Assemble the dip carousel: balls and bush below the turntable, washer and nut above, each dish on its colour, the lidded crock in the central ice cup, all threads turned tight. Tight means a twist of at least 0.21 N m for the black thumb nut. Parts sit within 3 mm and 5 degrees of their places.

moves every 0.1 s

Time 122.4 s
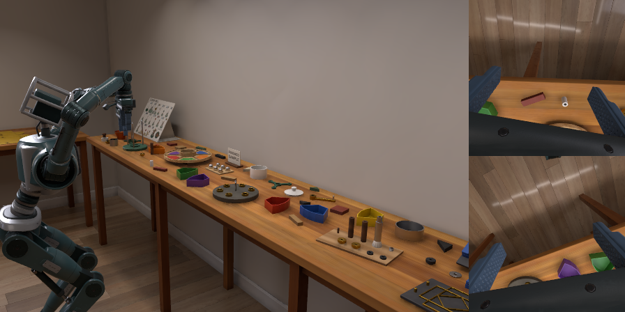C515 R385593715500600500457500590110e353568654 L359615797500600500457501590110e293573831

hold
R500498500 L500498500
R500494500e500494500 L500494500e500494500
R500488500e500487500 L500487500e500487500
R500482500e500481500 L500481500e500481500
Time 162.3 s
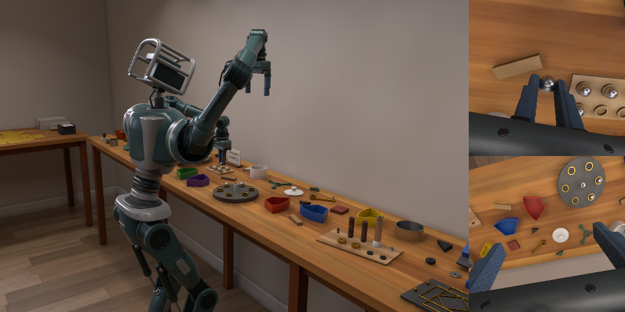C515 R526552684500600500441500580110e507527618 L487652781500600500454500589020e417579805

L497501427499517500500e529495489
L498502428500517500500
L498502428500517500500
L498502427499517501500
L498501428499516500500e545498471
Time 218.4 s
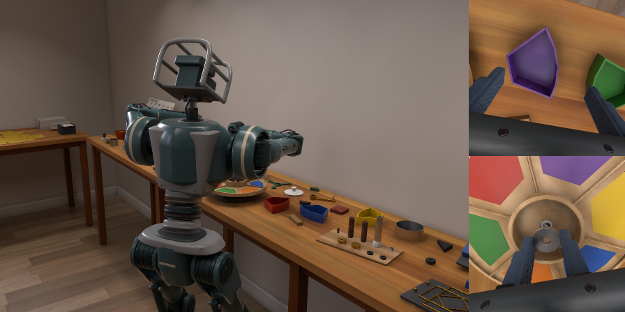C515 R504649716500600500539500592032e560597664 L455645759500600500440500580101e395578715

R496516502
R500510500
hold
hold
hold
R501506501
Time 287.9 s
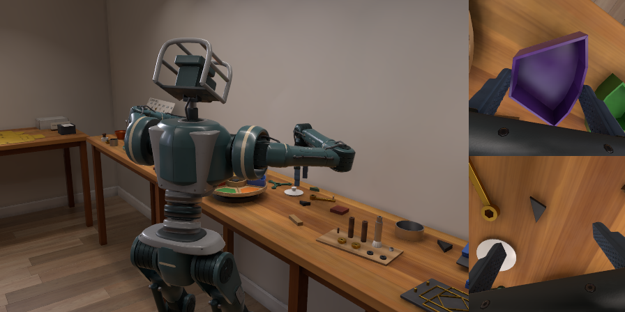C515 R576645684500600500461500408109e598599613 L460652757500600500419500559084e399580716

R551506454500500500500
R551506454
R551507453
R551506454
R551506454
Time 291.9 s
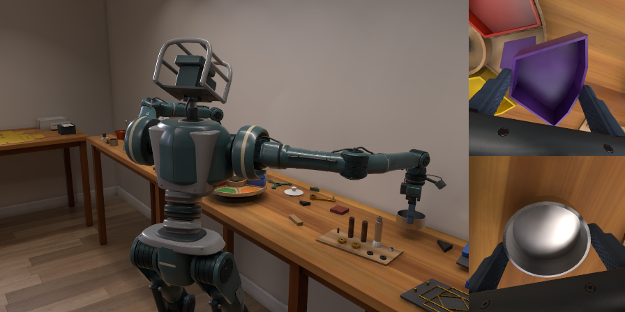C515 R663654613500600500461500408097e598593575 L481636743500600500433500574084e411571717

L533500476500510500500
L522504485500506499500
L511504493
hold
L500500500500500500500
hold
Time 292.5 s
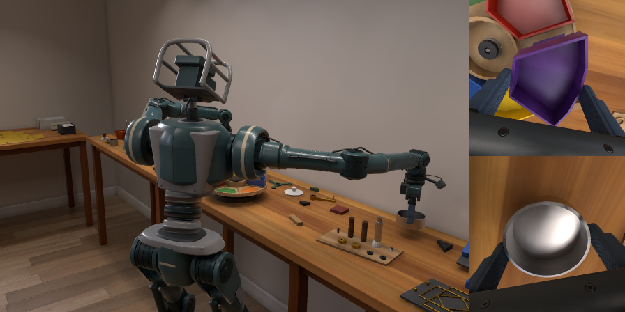C515 R663654613500600500461500408097e598593575 L492636736500600500440500580084e420571717

L499501500
L499507498
L498515497500501501500
L498519498
L499520499
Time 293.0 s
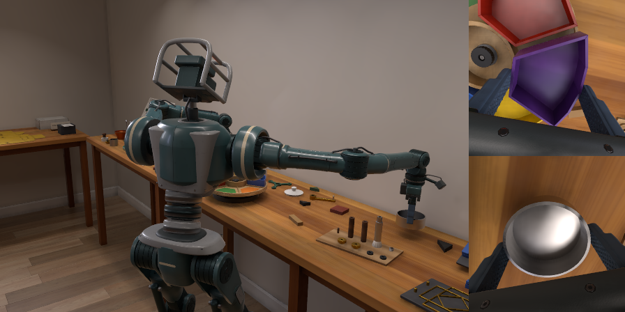C515 R663654613500600500461500408097e598593575 L492643735499600500441500581084e420574718

L500520499
L500518499
L500511500
L500504501500500499510
L500500500500500500508
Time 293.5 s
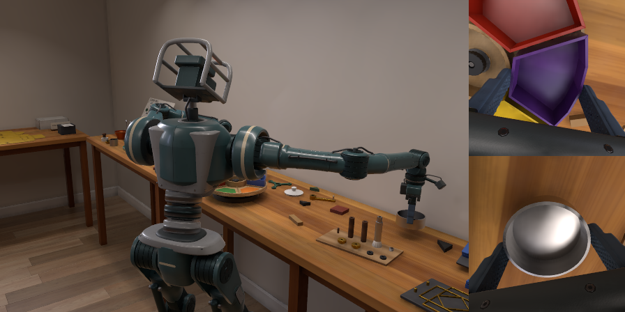C515 R663654613500600500461500408097e598593575 L492649735500600500441500581090e420578718

hold
L500500500500500500500
hold
hold
hold
R500486500 L499487500500500500508
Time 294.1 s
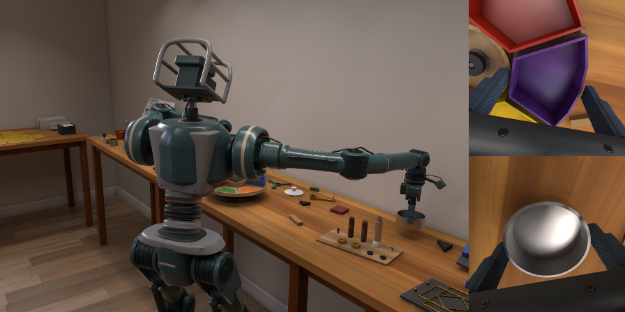C515 R663654613500600500461500408097e598593575 L492649735500600500441500581092e420578718

R500470500 L495474502500501500500e493484497
R499453500 L480469509500506500500
R499446500 L461474516500510500500
R499451500 L447485522499514500500
R499465501 L439495525499517500500e451502494
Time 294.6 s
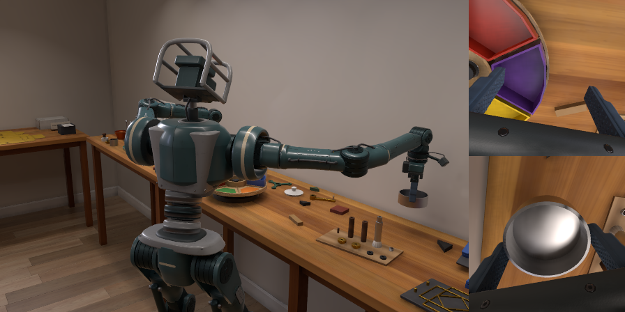C515 R663631613500600500460500408097e598591577 L477636741500600500453500588100e406573717

R500482501 L437500526500518500500e450503490
R500494500 L437500527500517500500
L436500527500517501500
L435501527500518501500
L436501527500518500500e467506485
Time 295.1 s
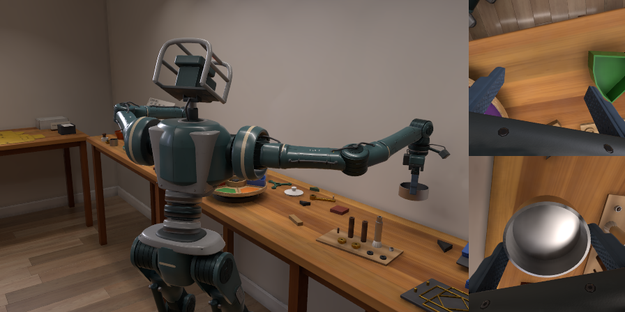C515 R663627613500600500460500408097e598590578 L443637754500600500483500599100e382577709

L436500526500518500500
L437499526500518500500
L437500527500518500500
L436501527500518501500
L437501527500517501500e492503494
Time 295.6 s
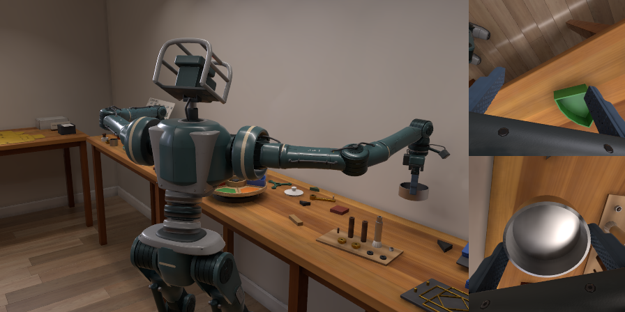C515 R663627613500600500460500408097e598590578 L408637767500600499516500599100e370581702

L439500526500517500500e497500497
L443500524500516500500
L455500519501513500500
L469500514501510500500
L485500508
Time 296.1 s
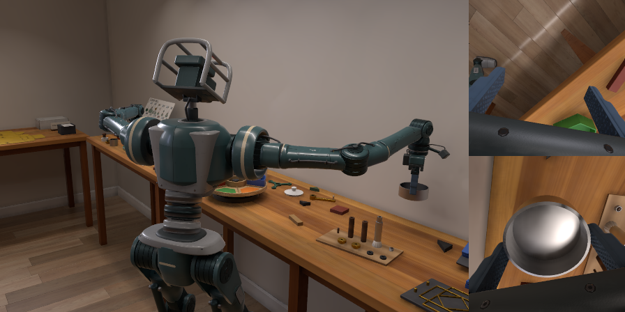C515 R662627613500600500460500408097e598590578 L381637778501600500540500592100e371582703

R500500500 L496500503
L500500501500500501500
hold
L501500500
hold
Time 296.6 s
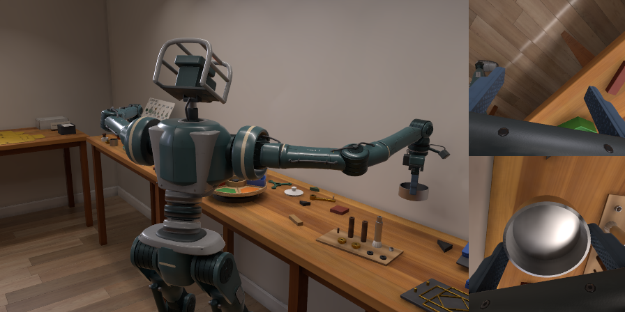C515 R663627613500600500460500408097e598590578 L380637778500600500541500591100e372582704

B500501499
B500503498
B501506497
B502508496
B502510495
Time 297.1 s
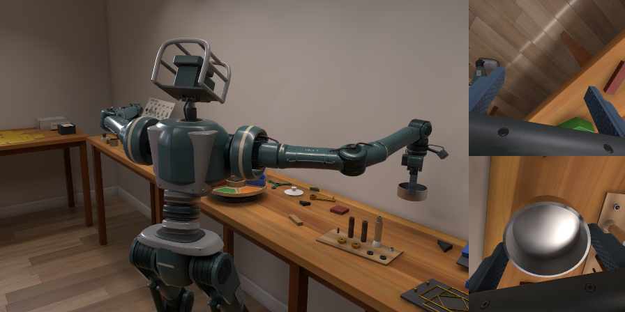C515 R661627612500600500460500408097e596590578 L379637780500600500542500591100e371582706

B503513494
B503515492
B504517491
B504519490
B505522490
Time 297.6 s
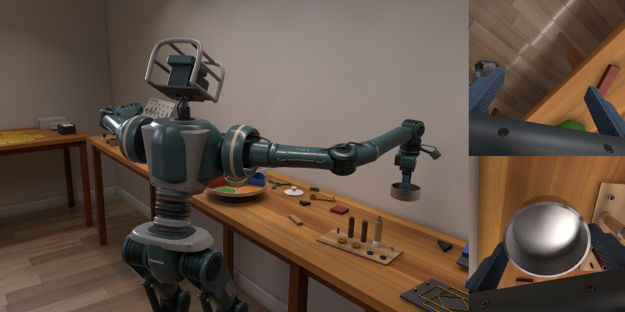C515 R654627611500600500457500410097e589590579 L378637788500600500544500590100e367582713

B505524488
B505526487
B506527486
B506529486
B507530485
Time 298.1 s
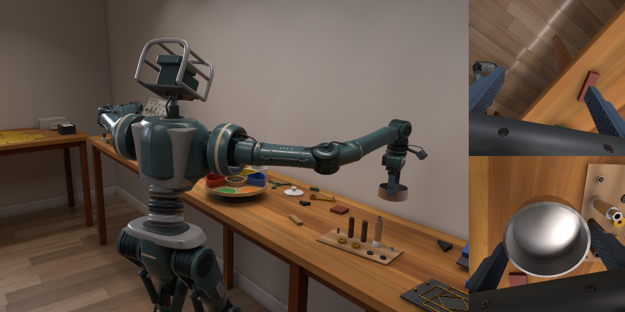C515 R643627611500600500453500412097e576590582 L375637800500600500549500587100e360582726

B507532484
B507534483
B507535482
B508536482
B509537481
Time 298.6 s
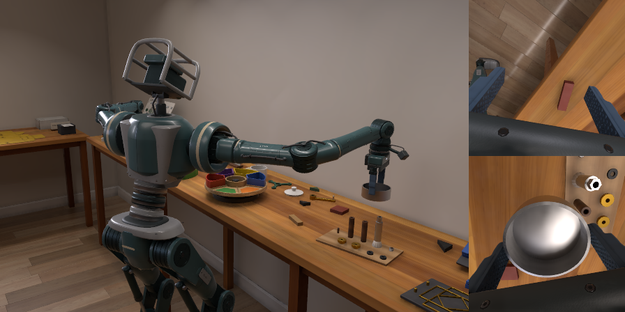C515 R627627611500600500447500415097e559590586 L373637816500600500554500584100e353582744

B509538481
B509539480
B508540480
B508540480
B509540480
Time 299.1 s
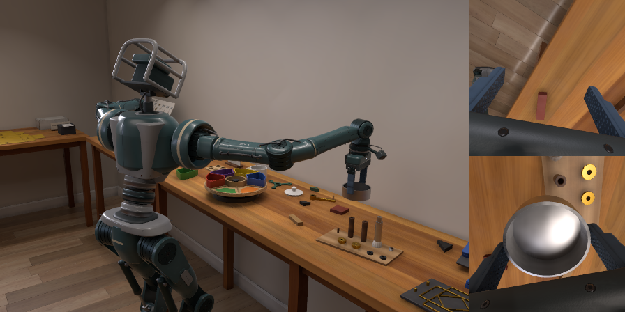C515 R610627612500600500441500419097e540590592 L371637836500600500560500580100e347582765

B510541479
B509541479
B509541479
B509541479
B509541479
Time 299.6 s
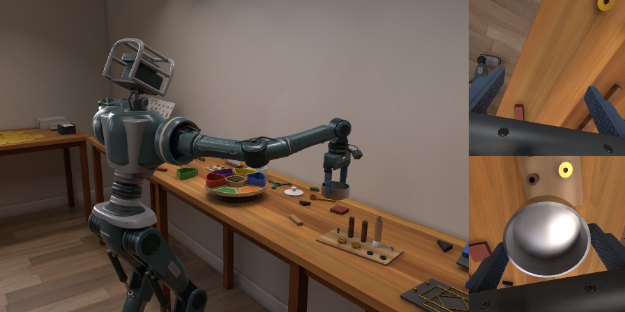C515 R592627614500600500435500424097e521590600 L371637856500600500566500575100e341582787

B509540480
B509539480
B509539481
B508538481
B508537481
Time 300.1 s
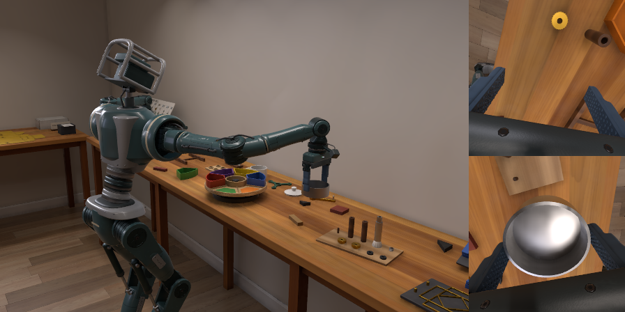C515 R575627618500600499430500429097e503590609 L373637875500600500571500570100e338582809

B508536481
B508535483
B507534483
B507532484
B506530485
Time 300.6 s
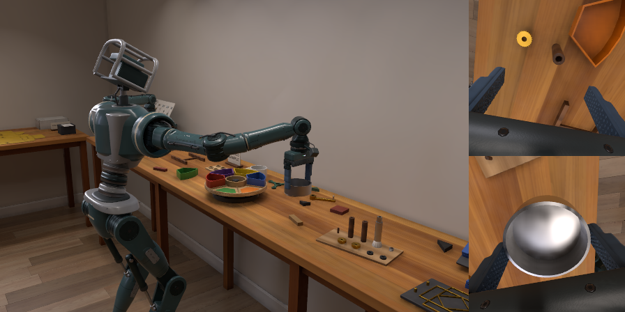C515 R560627622500600499425500434097e488590618 L375637892500600500576500565100e336582828

B506529486
B506527486
B506526487
B505523488
B504521489
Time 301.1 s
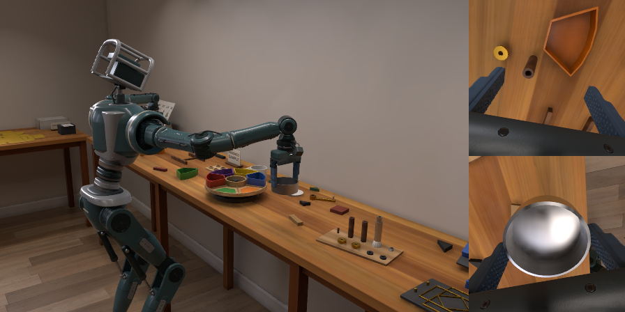C515 R549627626500600499422500438097e477590625 L378637905500600500579500561100e336582843

B504519490
B504517492
B503515493
B503513494
B502511494
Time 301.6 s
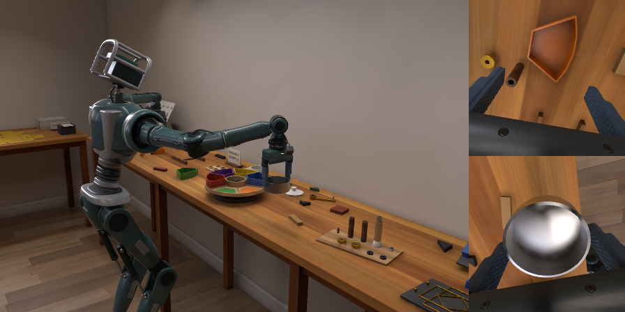C515 R543627628500600499420500440097e470590630 L380637913500600500581500559100e336582852

B502508496
B501505497
B501503498
hold
hold
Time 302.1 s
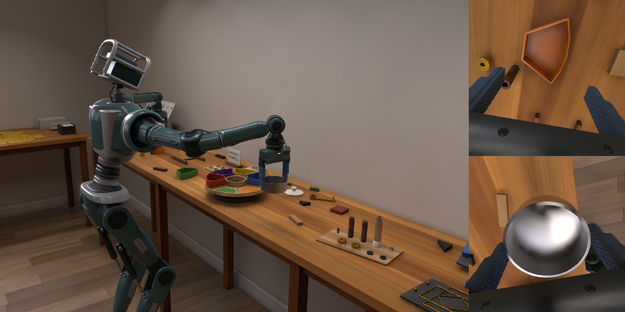C515 R541627629500600499419500441097e468590631 L381637915500600500581500558100e336582855

hold
L497511501
L495524503
L494535504500499500500
L494538504
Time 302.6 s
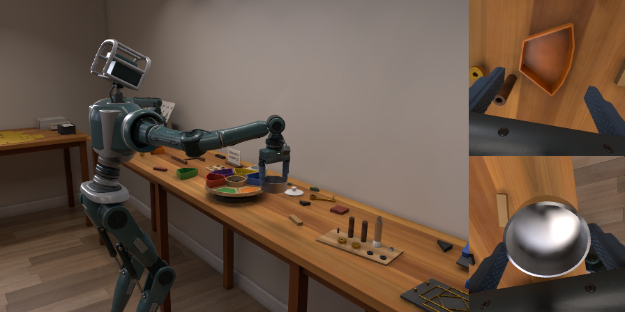C515 R541627629500600499419500441097e468590631 L379648916500600500581501559100e336585855

L495537503
L497533502
L499527500
L500521499
L500512500
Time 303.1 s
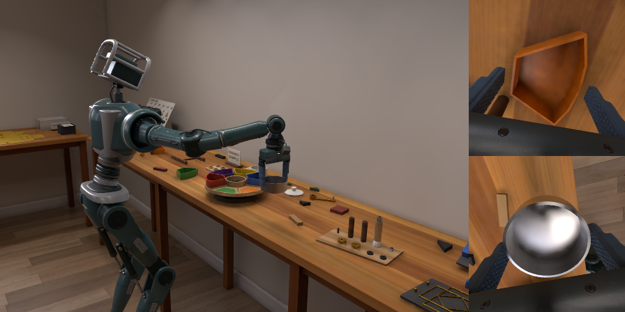C515 R541627629500600499419500441097e468590631 L378662916500600500581500559100e337591855

hold
hold
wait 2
L500500500500500500460
L500500500500500500460
L500500500500500500460
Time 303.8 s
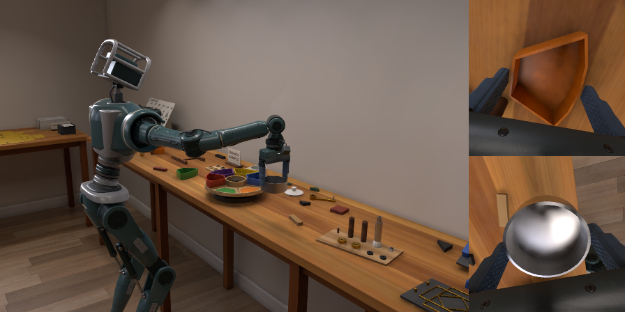C515 R541627629500600499419500441097e468590631 L378663917500600500581500559086e337592855

L500500500500500500460
L500500500500500500490
L500500500500500500490
L500498500500500500490
L500487500
Re500501500 L501474498e493486499
